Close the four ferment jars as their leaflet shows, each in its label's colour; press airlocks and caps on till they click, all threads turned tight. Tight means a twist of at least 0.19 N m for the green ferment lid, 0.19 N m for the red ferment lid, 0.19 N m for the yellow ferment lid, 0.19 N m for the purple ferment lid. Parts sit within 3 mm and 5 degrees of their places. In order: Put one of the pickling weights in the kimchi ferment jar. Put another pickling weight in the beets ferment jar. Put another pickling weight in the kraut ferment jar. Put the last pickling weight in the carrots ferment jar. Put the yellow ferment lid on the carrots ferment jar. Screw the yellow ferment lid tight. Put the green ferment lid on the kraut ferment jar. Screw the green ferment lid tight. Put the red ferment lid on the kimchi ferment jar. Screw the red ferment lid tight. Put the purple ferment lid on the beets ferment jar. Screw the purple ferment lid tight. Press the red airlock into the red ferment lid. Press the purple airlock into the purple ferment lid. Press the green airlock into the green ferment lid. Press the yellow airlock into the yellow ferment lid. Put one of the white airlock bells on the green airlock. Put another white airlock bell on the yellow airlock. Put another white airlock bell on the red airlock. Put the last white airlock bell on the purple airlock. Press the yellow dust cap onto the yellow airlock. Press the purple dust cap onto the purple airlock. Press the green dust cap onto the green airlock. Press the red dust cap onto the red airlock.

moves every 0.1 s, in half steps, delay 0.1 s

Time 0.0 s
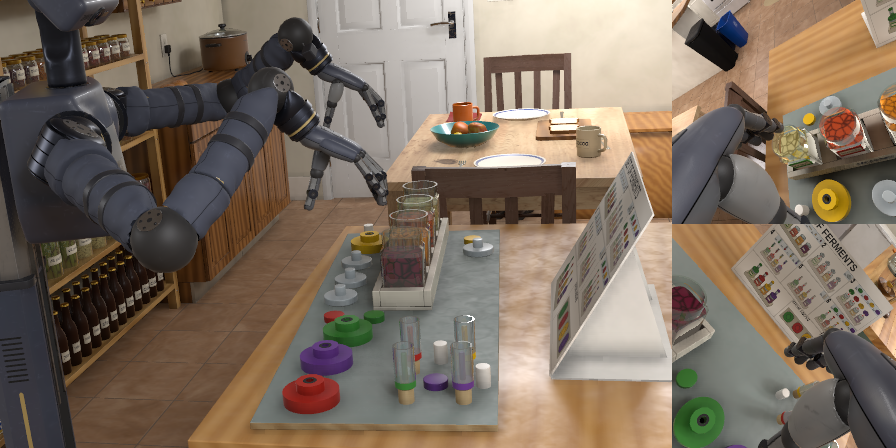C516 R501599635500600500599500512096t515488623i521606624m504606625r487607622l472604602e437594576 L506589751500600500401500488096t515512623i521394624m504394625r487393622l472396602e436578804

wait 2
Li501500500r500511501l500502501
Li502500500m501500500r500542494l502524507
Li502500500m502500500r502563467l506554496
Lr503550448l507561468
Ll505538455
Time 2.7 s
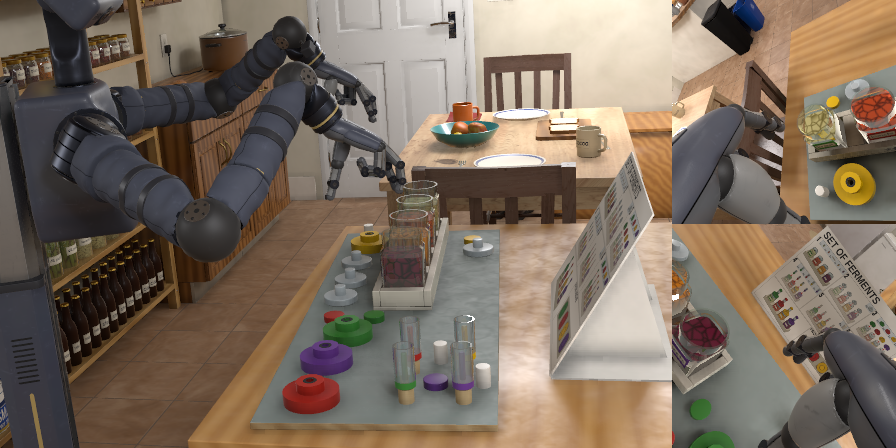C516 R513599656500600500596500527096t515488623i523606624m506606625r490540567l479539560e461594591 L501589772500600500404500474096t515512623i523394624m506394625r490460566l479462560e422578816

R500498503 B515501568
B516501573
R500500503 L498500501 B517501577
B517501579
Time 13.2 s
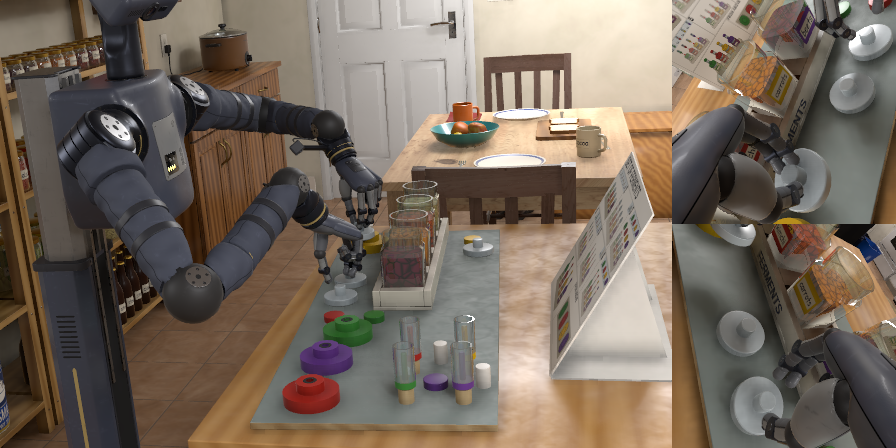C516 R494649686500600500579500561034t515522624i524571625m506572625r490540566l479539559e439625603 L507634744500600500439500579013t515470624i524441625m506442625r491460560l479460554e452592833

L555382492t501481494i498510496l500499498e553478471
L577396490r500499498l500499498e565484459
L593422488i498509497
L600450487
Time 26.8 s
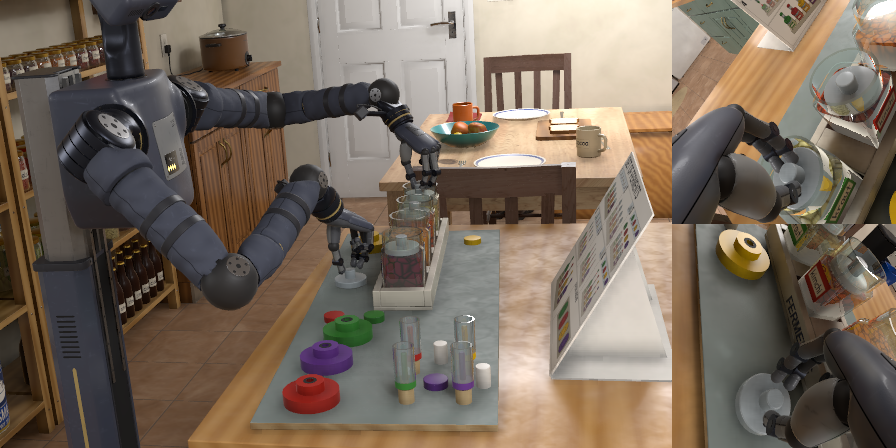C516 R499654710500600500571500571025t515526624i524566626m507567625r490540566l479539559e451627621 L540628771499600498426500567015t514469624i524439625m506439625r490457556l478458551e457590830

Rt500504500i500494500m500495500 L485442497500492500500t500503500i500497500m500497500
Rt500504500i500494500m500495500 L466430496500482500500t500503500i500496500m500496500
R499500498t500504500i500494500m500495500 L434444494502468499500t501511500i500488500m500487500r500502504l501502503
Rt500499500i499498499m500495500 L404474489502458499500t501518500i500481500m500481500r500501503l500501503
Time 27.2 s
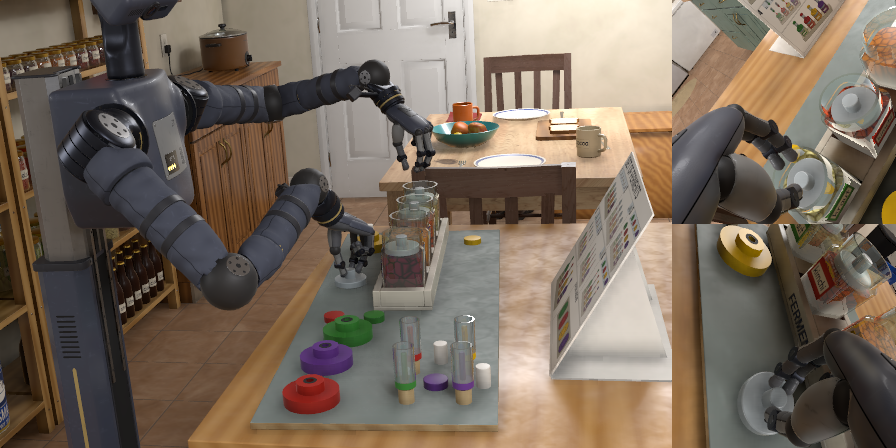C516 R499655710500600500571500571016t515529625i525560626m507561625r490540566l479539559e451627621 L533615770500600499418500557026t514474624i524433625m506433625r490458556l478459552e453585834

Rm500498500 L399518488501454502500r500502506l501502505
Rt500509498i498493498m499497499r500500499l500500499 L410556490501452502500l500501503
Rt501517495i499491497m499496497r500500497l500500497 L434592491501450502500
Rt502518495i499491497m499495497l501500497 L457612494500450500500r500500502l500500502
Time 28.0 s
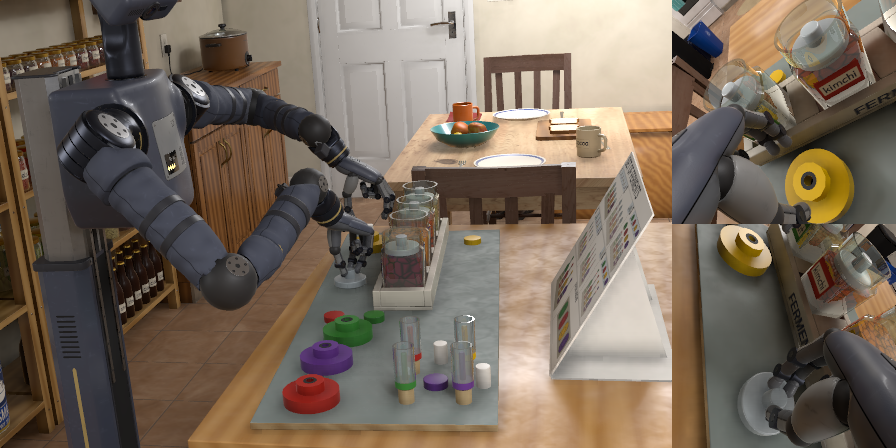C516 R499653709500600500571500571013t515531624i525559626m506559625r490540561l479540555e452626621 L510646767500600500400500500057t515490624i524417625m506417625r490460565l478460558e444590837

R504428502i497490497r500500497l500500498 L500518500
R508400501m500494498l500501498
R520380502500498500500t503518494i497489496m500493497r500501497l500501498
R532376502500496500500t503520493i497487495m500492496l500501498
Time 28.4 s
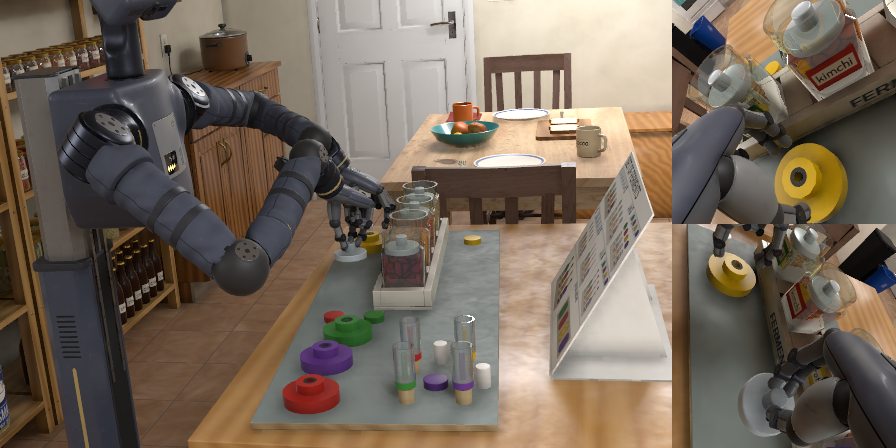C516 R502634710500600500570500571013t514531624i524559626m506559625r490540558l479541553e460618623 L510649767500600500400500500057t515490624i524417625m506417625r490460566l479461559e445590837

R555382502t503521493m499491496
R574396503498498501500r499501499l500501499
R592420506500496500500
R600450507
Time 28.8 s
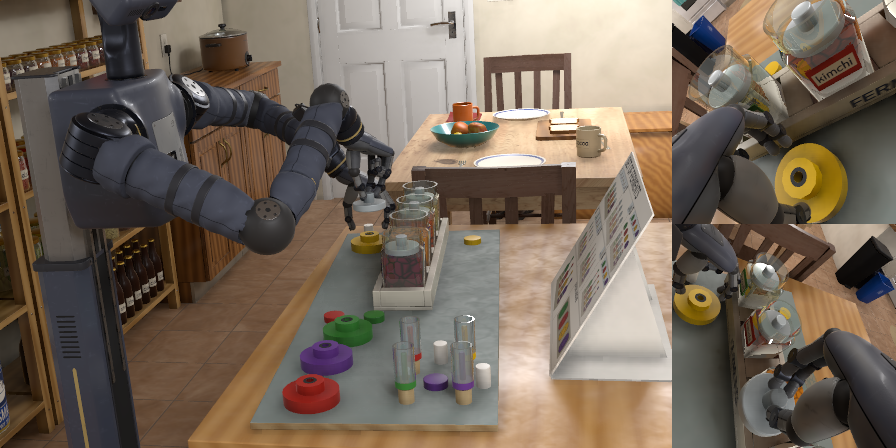C516 R517612711500600500568500573012t514531624i524558626m505559625r490542556l478542551e471603630 L510649767500600500400500500057t515490624i524417625m506417625r490460566l479460559e445590837

R585494504r500502499
R560526501
R533540500
R512536498
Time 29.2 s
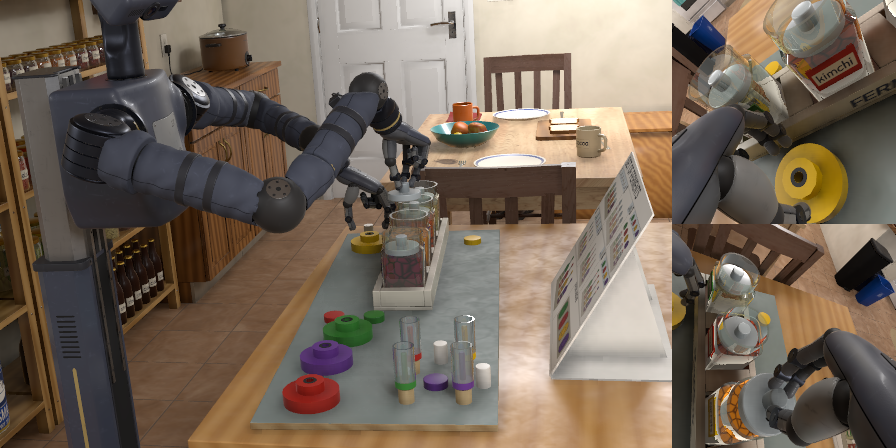C516 R531614712499600500568500574012t514531624i524558626m505559625r490543556l478542551e473600635 L511649767500600500400500500057t515490624i524417625m506417625r490460566l479460559e445590837

hold
R499506498
hold
hold
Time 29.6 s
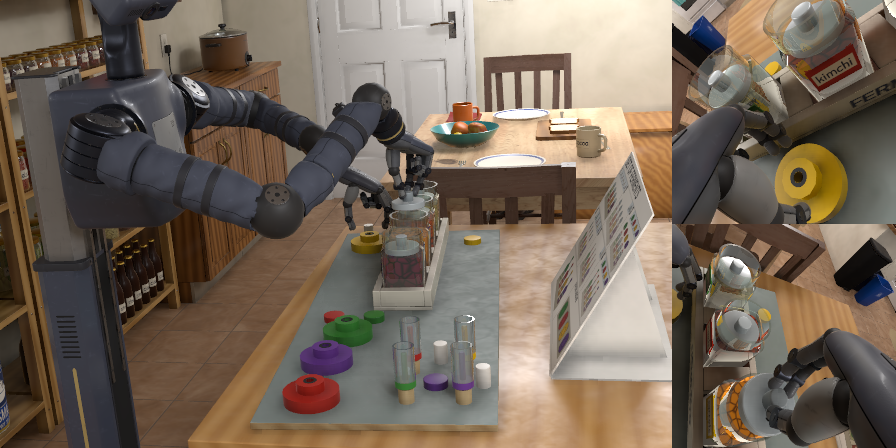C516 R531617712500600500568500573012t514531624i524558626m505559625r490543556l478542551e472602635 L510649767500600500400500500057t515490624i524417625m506417625r490460566l479460559e445590837

R500512500502498503500
R501528502508498507500
R501542502
R500548500
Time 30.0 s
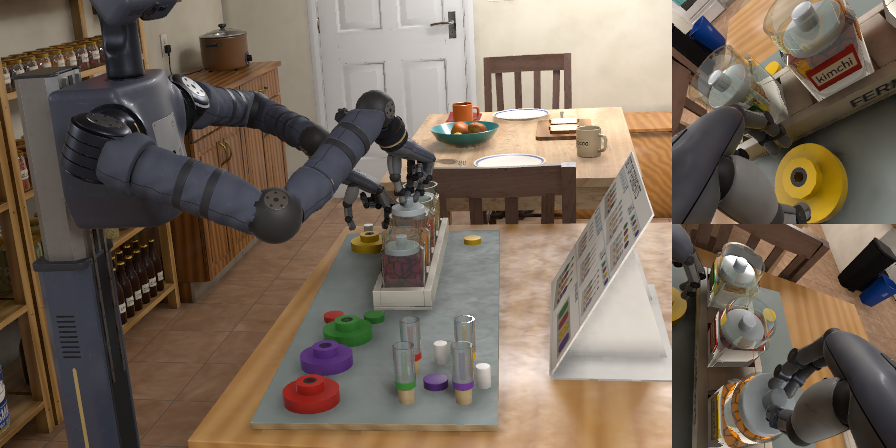C516 R531622712497600504567499574012t514531624i524558626m505559625r490543556l478542551e471605635 L511649767500600500400500500057t515490624i524417625m506417625r490460566l479460559e445590837

R499544498
R499532498
R499516498
R500504500
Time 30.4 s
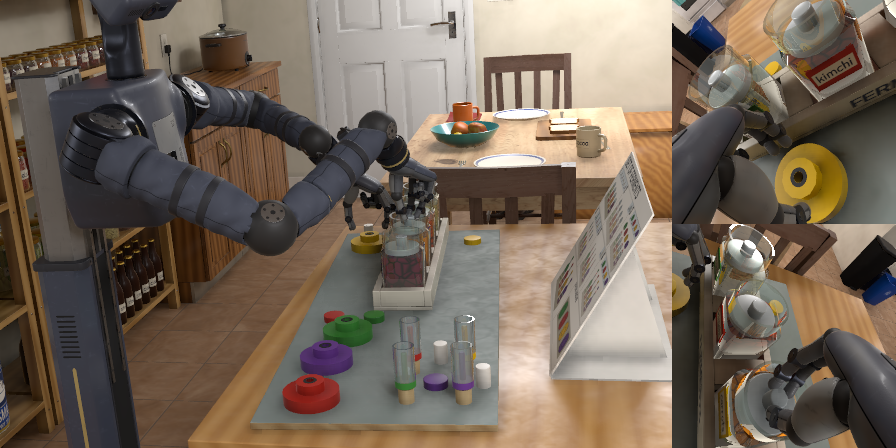C516 R531630712497600504567499574012t514531624i524558626m505559625r490543556l478542551e469609634 L510649767500600500400500500057t515490624i524417625m506417625r490460566l479461559e445590837

hold
hold
Rt504522492i497487495m500493497
hold
hold
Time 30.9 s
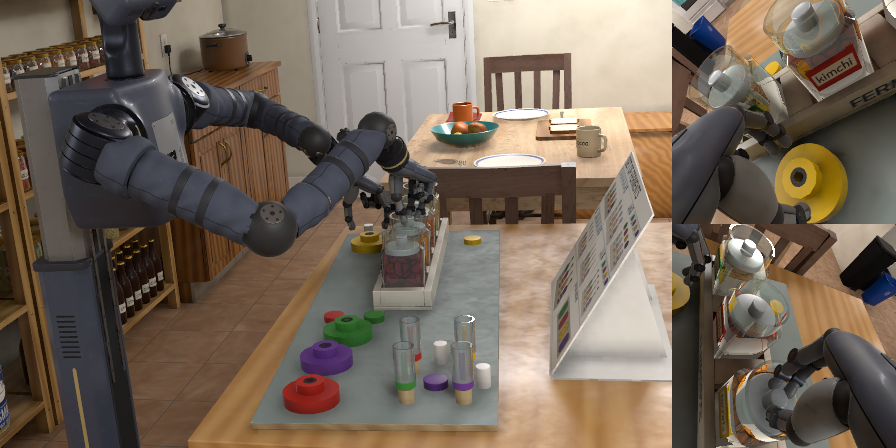C516 R531630712497600504567499574012t515531624i524558626m505558625r490543556l478542551e469609634 L510649767500600500400500500057t515490624i524417625m506417625r490460566l479461559e445590837

hold
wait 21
Rt502521493
hold
hold
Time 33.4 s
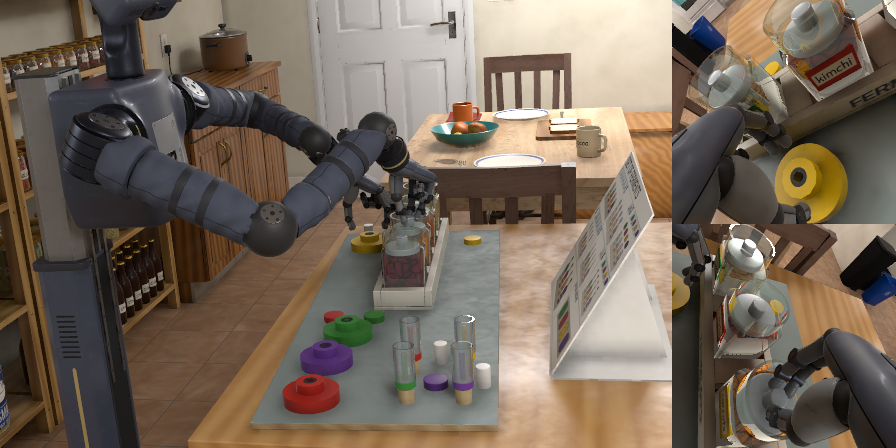C516 R531630712497600504567499574012t514531624i524558626m505559625r490543556l478542551e469609634 L510649767500600500400500500057t515490624i524417625m506417625r490460566l479461559e445590837

hold
hold
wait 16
Rt504522492
hold
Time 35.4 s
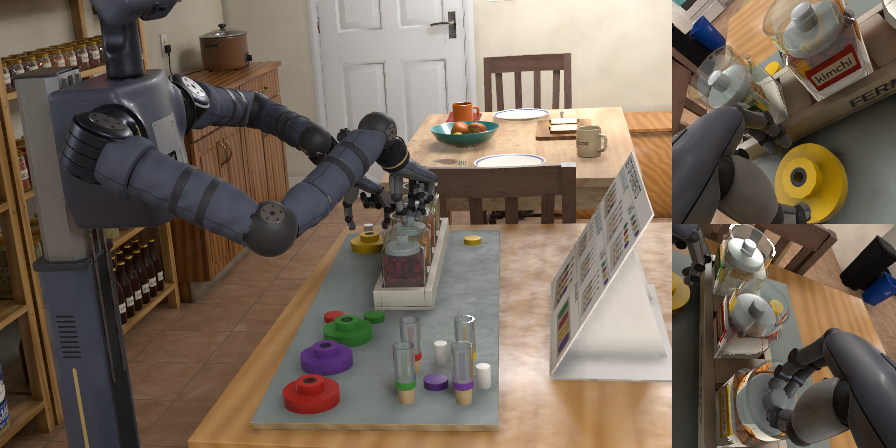C516 R531630712497600504567499574012t514531624i524558626m505559625r490543556l478542551e469609634 L510649767500600500400500500057t515490624i524417625m506417625r490460566l479460559e445590837

hold
hold
R500496500t502516495i498490497m500495498 L498518501t500495500i500504500m501504500
R500490500t501506499i499496499m500498499 L498534501501498502500t500494500i500505500m501505500
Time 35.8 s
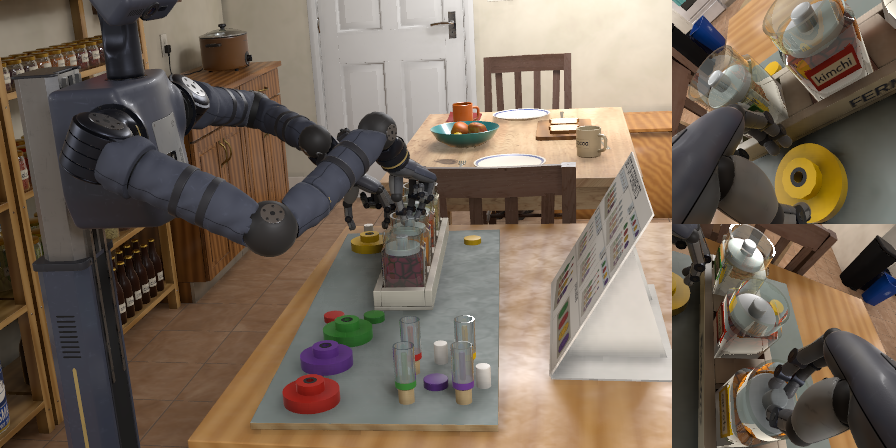C516 R531630712497600504567499574013t514531624i524559626m505559625r490543556l478542551e469609634 L510650767500600500400500500056t515489624i524418625m506418625r490460566l479460559e444591837

R500478500t500499500i500501500m500501500 L500530500i500505500m500505500
R499462498t500498500i500502500m500502500 L500516500t500496500i500505500m500505500
R493436485t500497500i500503500m500503500 Lt500496500i500505500m500505500
R485416466500502500500t500496500i500504500m500504500 Li500505500m500505500
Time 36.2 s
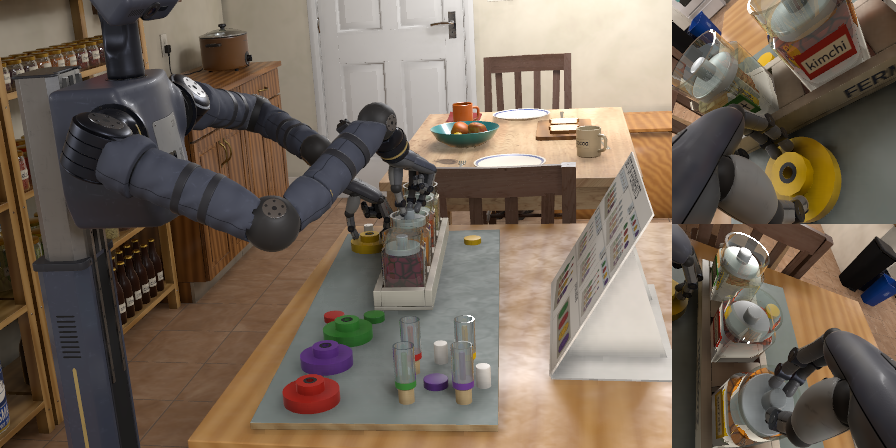C516 R530621711497600504567499574018t514529624i524561626m505561625r490543556l478542551e471605633 L510655767499600500400499499043t515483624i524425625m506425625r490460566l479461559e445593836

R473416434500506500500t501498500i500506499m500504500r500498504l500498504 Lt500497500i500505500m500505500
R464430406498508501500m501503500l500499503e484474426 Lt500501500i500502500m500505500
R459450390498508501500i500502499r500498507l501498506 Lt501500500m500501500
R455464382498508501500t500501500r500500504l500500503 L499498498t501493499i500502499m500502499r500500499l500500499
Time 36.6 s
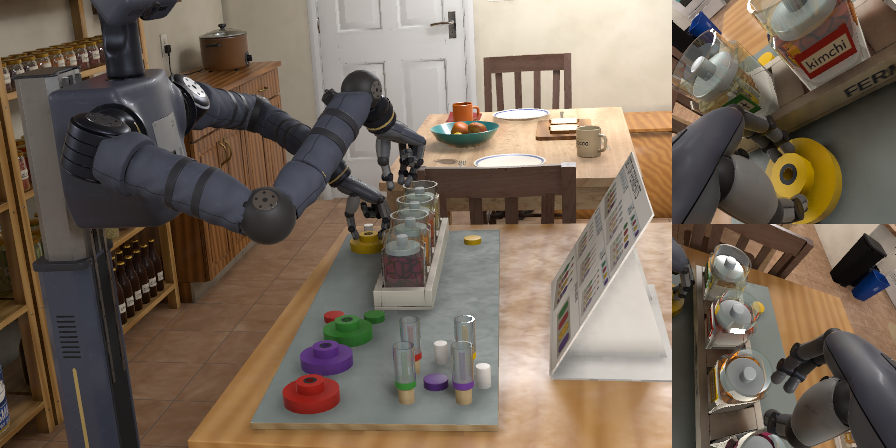C516 R524606693498600503571499570024t515527624i524567625m506566625r490541560l478540555e468600619 L510654767500600500400500499040t515483624i524428625m506429626r490460566l479460559e445592836

R453476379498508501500m500501500r500500504l500500503 L499486498t501486498i499505499m500504498r500500497l500500497
R453484379498508501500l500500502 L499470496t500488498
R451488378498508501500r500500502 L495448481499496498500i499506499r500500497l501500497
R453490376497508500500r500500502 L490428462500490500500t500489499i499507499m500505499r500500497l501499498
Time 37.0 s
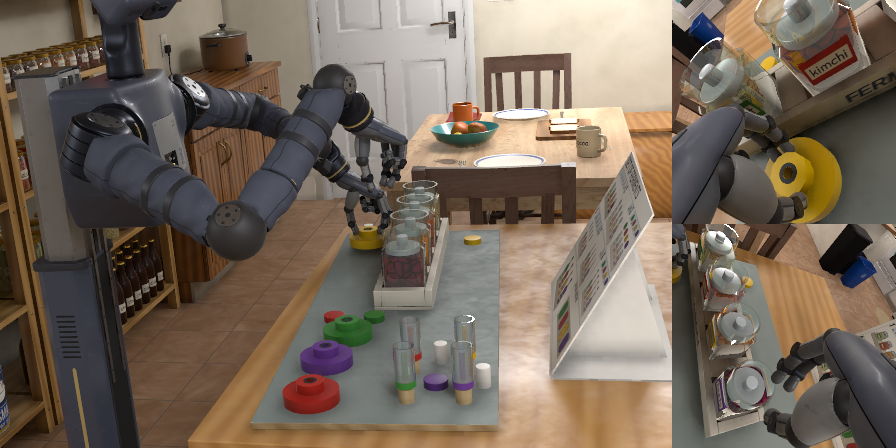C516 R514602667499600503575499566024t515527624i524566625m506566625r490541564l478540558e455601600 L510648766500600500400500498037t515480624i524428625m506428625r490460563l479460556e446592836

R453492376497508500500l501500501 L482420438500484500500m500506499l501499498
R453492376498510501500r500499501 L479420419500480500500t501486498i499508499m500507498r500500497l500500498
R453490376498510501500 L489422409500478500500t502484497l500500498
R453490376498508501500l500499501 L503426403501478502500r500499497l500500498e618520388
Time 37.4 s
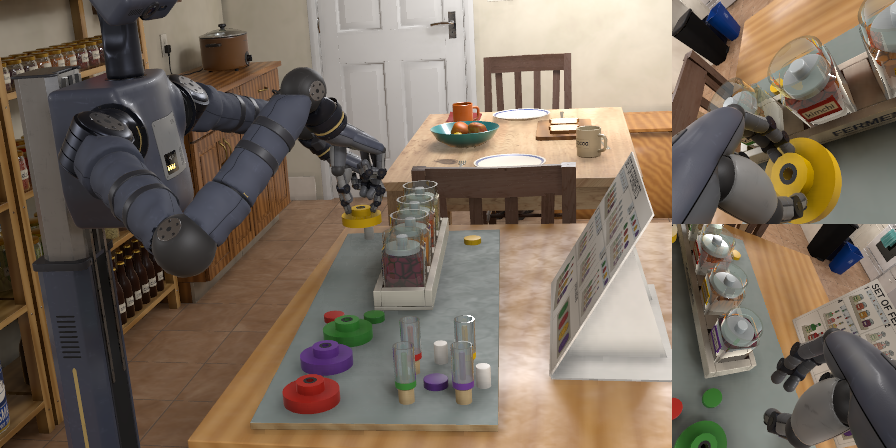C516 R504599640500600502580499560024t515527624i524566625m506566625r490540566l479540559e437599584 L507631750500600499401500485037t514481624i524428625m506429625r490460559l479460554e462599824

R454490378498508501500 L523430403501478502500l500499498e619476383
R454490378497508500500 L539432405501478502500i499508498r500499498e607434390
R453490379497508500500 L554436411500476500500e587406400
R452488382498508501500 L561442416500476500500e566396407
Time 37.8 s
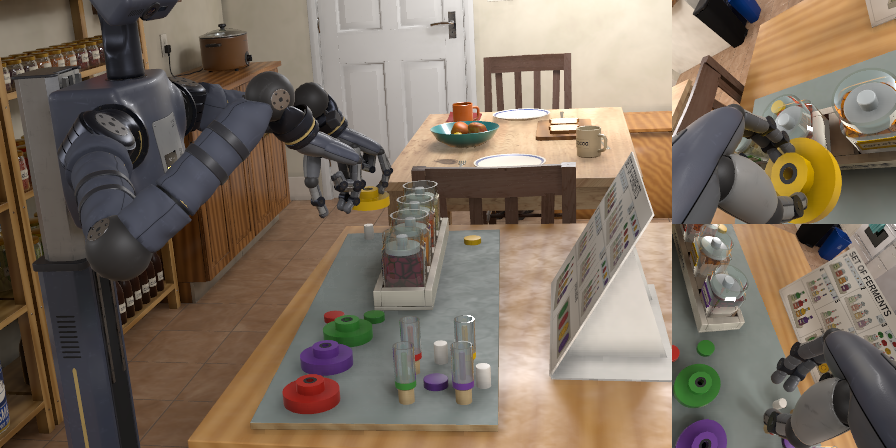C516 R495597613500600500583500555024t515527624i524566625m506566625r490540566l479539560e415594573 L515617730500600500405500468037t515480624i524428625m506429625r490459557l478459552e485587800

R458488393498506501500 L566456419500478500500r500499499l500499499e548408409
R465490411500504500500 L566472425500482500500e533420413
R476494437 L552504441499488498500e519442434
R486498463 L537530460499492498500r499498499e509464457
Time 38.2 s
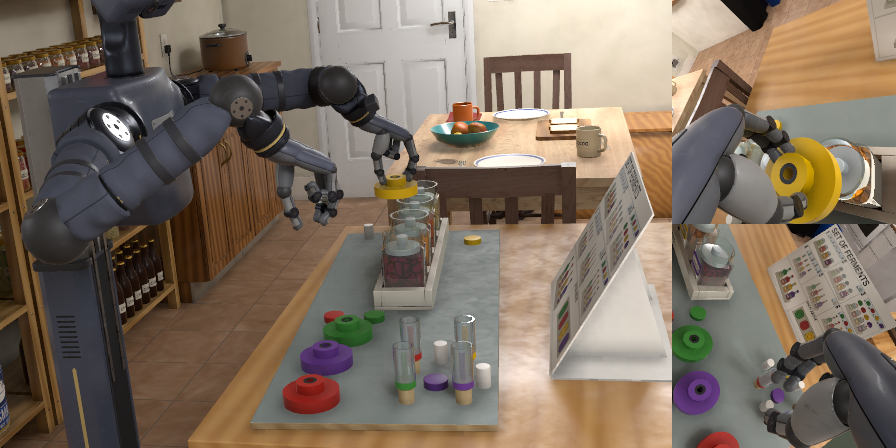C516 R487595593500600501585499553024t515527624i524566625m506566625r490540566l479539560e399585570 L528611714499600501411500455037t515480624i524428625m506429625r490458556l478458551e493570782

R495498484 L521538481e504484476
R498498497 L506530495e501494494
L500516500e500500500
Le500502503
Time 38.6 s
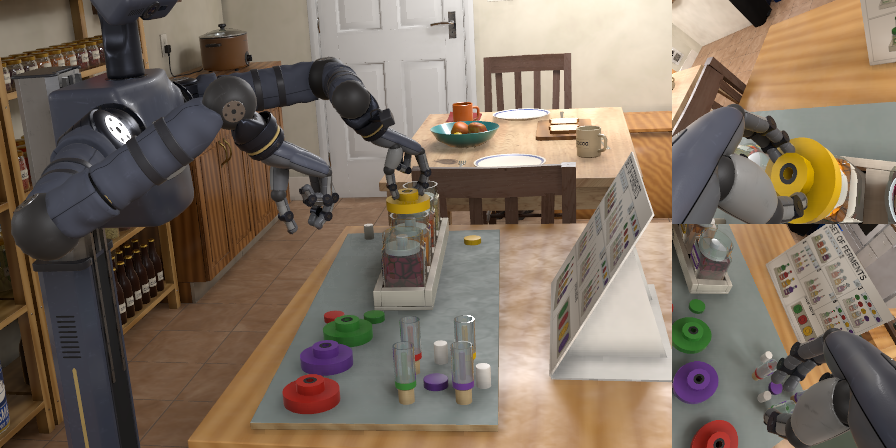C516 R486595591500600500585500553024t515527624i524566625m506566625r490540566l479539560e398584569 L531617712500600500412500453037t515480624i524428625m506429625r490457556l478458551e494567779

hold
hold
L502512503498500501500t502476493i499512497m499511496r500500501
L502522506497500500500t503467490i498516496m499515495
L501524504497500500500t503467489i498517495
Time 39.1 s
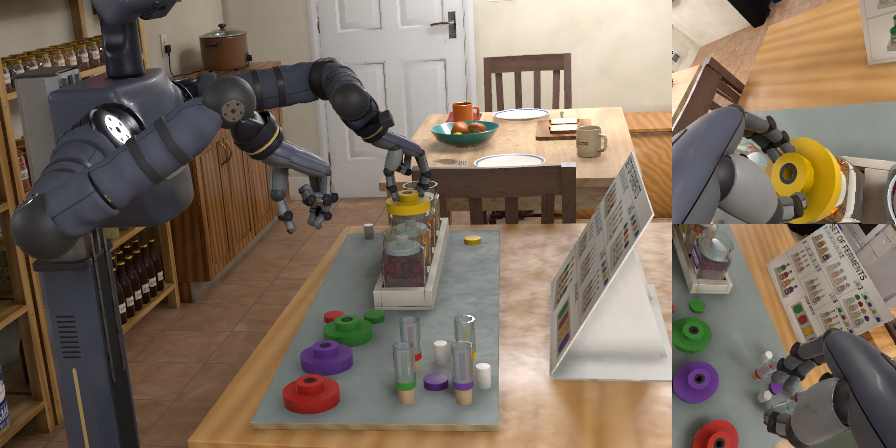C516 R486595591500600500585500553024t515527624i524566625m506566625r490540566l479539560e398584569 L531619712499600499411499454036t515480624i524429625m506429625r490457556l478458551e494569780

L501520502t503466489i498519495m500517494
L500514500r500500499
L500508500500506500500
L500504500500532500500
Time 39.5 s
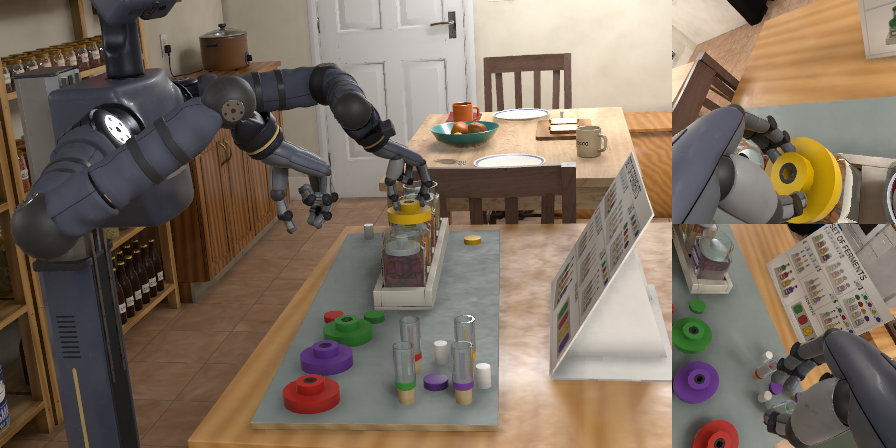C516 R486595591500600500585500553024t515527624i524566625m506566625r490540566l479539560e398584569 L531623712500600498411499454035t515479624i525429625m506430625r490457556l478458551e494571781

L502504499500564500500e485492555
L502504499500592500500
L500504497501606502500
L500504497500606500500e470506572
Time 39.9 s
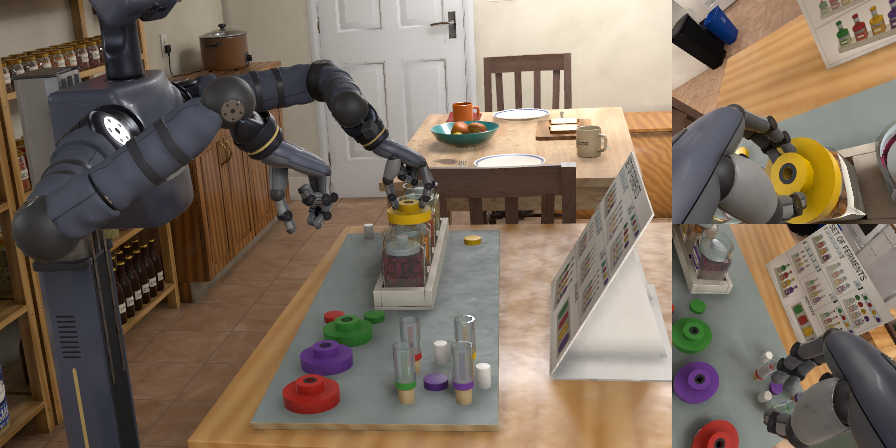C516 R486595591500600500585500553024t515527624i524566625m506566625r490540566l479539560e399585569 L531623712499600499400499504035t515480624i525430625m506430625r490457556l478458551e489570795

L499504498498600501500e474498557
L499504498498592501500e480494539
L499504498499586498500
L499504498499584498500
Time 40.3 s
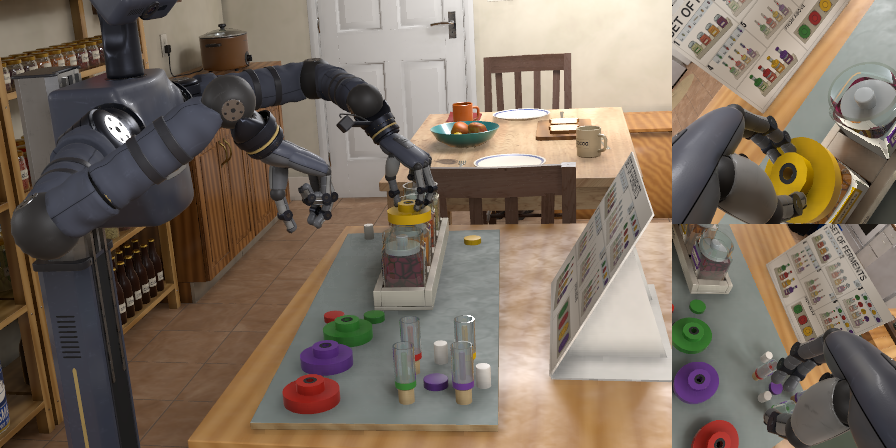C516 R486595591500600500585500553024t515527624i524566625m506566625r490540566l479539560e398584569 L531623712498600501427498568035t514480624i525430625m506430625r490457556l478458551e485570803

L499504498498582501500
L499504498498582501500e509522485
L499504498498584501500
L498504497500590500500
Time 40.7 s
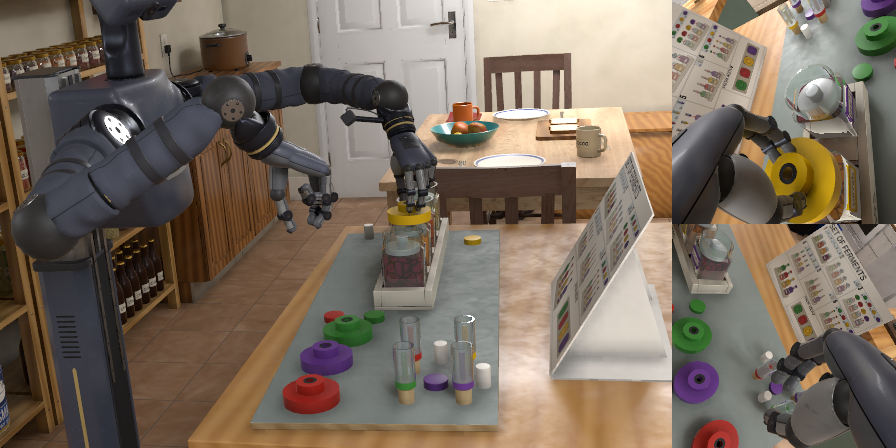C516 R486595591500600500585500553024t515527624i524566625m506566625r490540566l479539560e398584569 L531623712499600501479499598035t515480624i525430625m506430625r490457556l478458551e487575800

L496504498500600500500e529522431
L497504500500608500500
L497504500501612502500e532500393
L497504500501614502500
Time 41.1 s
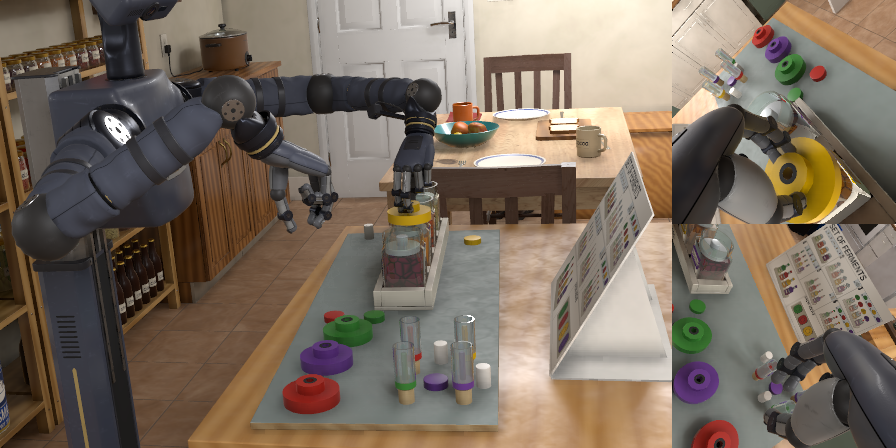C516 R486595591500600500585500553024t515527624i524566625m506566625r490540566l479539560e398584569 L531623711501600502551498586035t515480624i525430625m506430625r490457556l478458551e493577783

L496504501501614502500
L496504501500604503500
L496504501501590502500e502486409
Re500500500 L496504501500582500500e497468426
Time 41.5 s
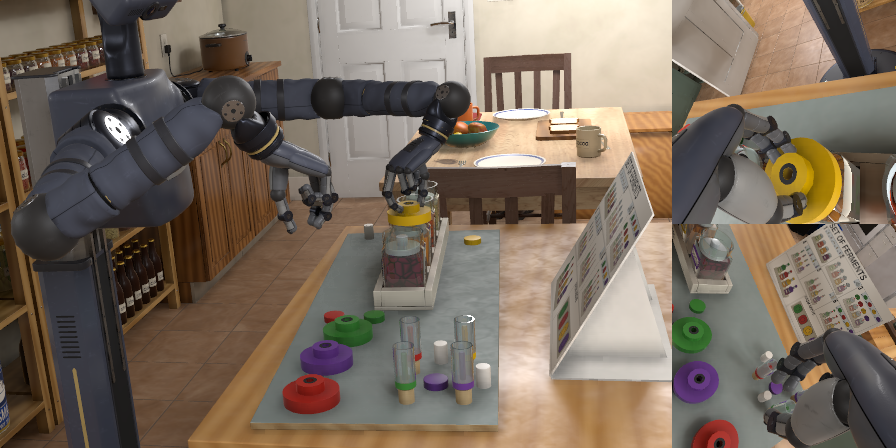C516 R486595591500600500585500553024t515527624i524566625m506566625r490540566l479539560e398584569 L531624712501600501597499525035t515480624i525430625m506430625r490457556l478458551e496575761

L496504501500580500500e497448431
L497502500503582500500t504465488i497517495m500515495e489446437
L498502501503574500500e488456453
L498502501501546502500
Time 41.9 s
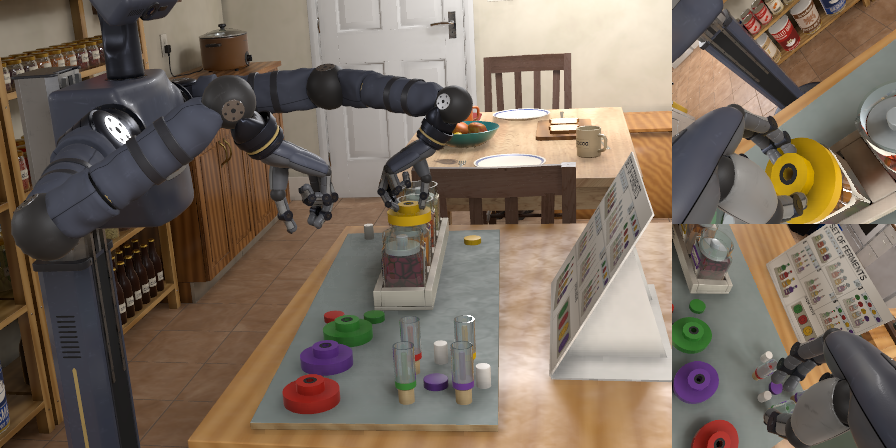C516 R486595591500600500585500553024t515527624i524566625m506566625r490540566l479539560e398584569 L531624712502600501594498467035t515480624i525430625m506430625r490457556l478458551e494565749

hold
hold
hold
Lt501474493i498512497m500510497
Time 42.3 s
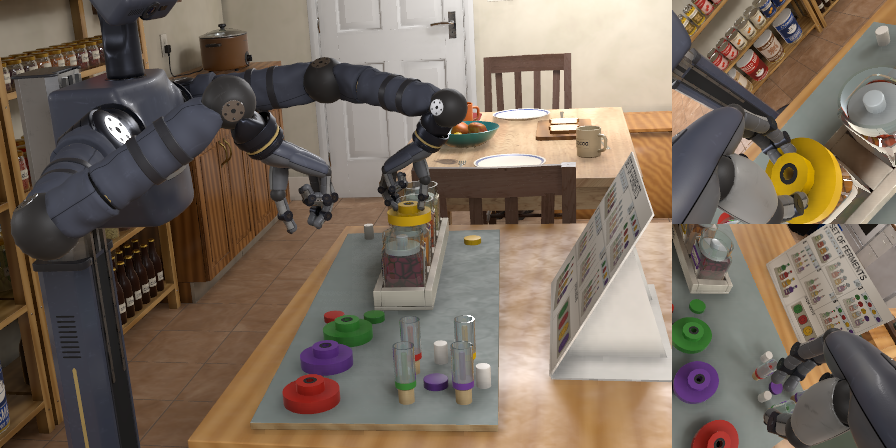C516 R486595591500600500585500553024t515527624i524566625m506566625r490540566l479539560e398584569 L531624712502600501589499455035t516480624i525430625m506430625r490457556l478458551e494564747

L498500501t500492499i499504499m500503499
L500496500500496503500t500501500i500499500m500499500e497494492
L503494500498488504500t500502500i500498500m500498500e497492487
L503494500498464501500t500503500i500497500m500497500
L500496500500434500500t500504500i500496500m500496500r500500501
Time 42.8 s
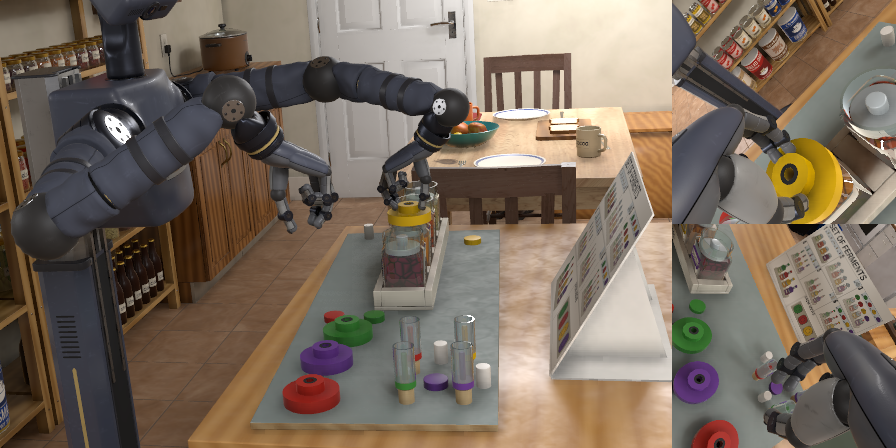C516 R486595591500600500585500553024t515527624i524566625m506566625r490540566l479539560e398584569 L531623712500600500592500462040t515483625i525427625m506428626r490457556l478458551e494563747

L500498503500410500500t500506500i499491500m500491500r500501502l500501501e510500561
L500502503500394500500t500504500i499493500m500493500r500502506l501502505
L501500502500388500500t500502500i499496500r500501504l500502504
L500498500497386500500r500501506l501502506e496506633
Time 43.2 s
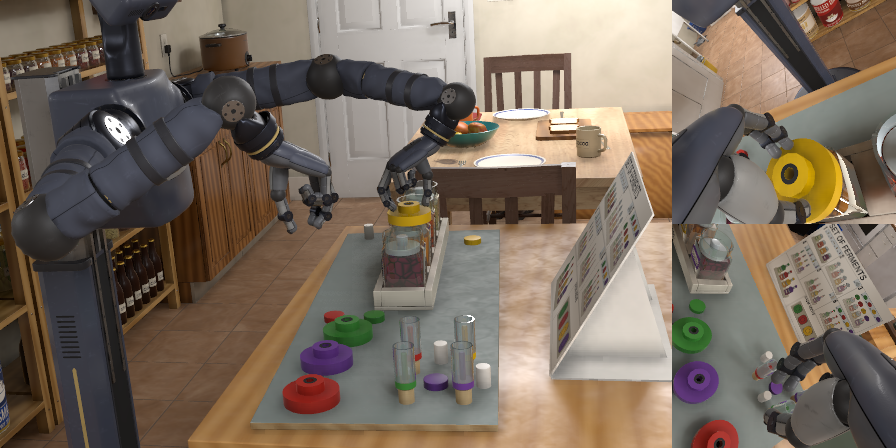C516 R486595591500600500585500553024t515527624i524566625m506566625r490540566l479539560e398584569 L531623712500600501595500530054t515488625i524419625m506420626r490459560l478460554e495563764

L498496501497386500500t500499500r500501505
L498496501497386500500r500502503l501500504e473480624
L500498500499386498500r500500502l500500502
L499498498499388498500r500500501e460448585
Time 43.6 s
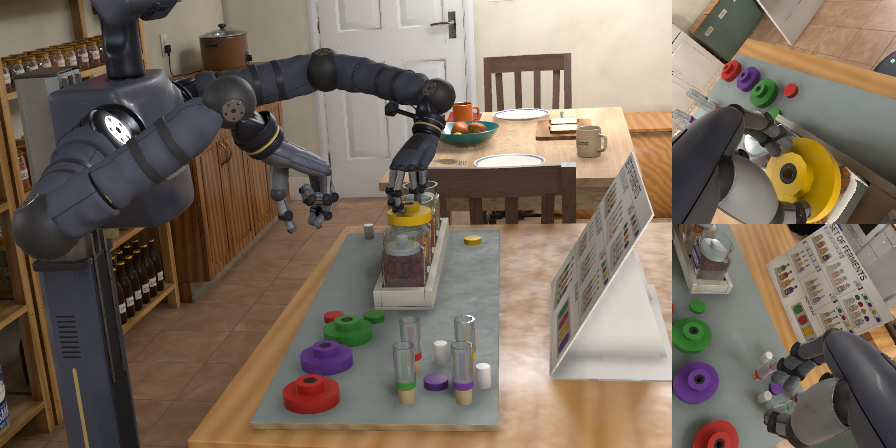C516 R486595592500600500585500553024t515527624i524566625m506566625r490540566l479539560e398584569 L531623712500600501541499591053t515487625i523419625m506419626r490460565l479461559e490560790

L497498500497400500500
L497498500498412497500e468416518
L499500498499424498500
L499498498499444498500
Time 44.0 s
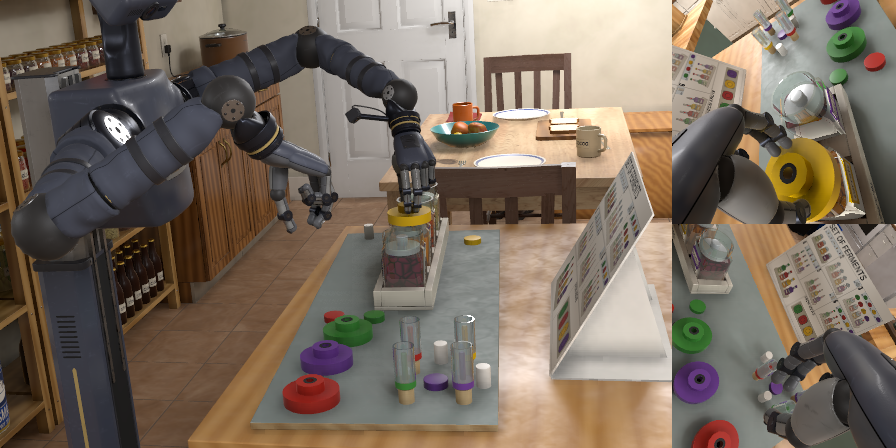C516 R486595592500600500585500553024t515527624i524566625m506566625r490540566l479539560e398584569 L531623712500600501470499595053t515487625i523419625m506419626r490460566l478461560e483543795

L499500498500460500500
L500498500500466500500
L500498503500468500500e483442450
L498500501500468500500e488464466
